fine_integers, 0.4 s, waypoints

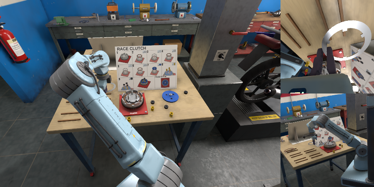R 612 -103 90, -3 4 -100, 75 -66 -5, 11. Head -40 42. Camera 4 131 611, 57 -48 -67, -64 -76 0
61195,-10267,9031,-28181,-12815,236,1116,-7002,7323

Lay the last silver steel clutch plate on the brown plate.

47550,-15735,14921,-26986,-13831,912,759,-6973,7327
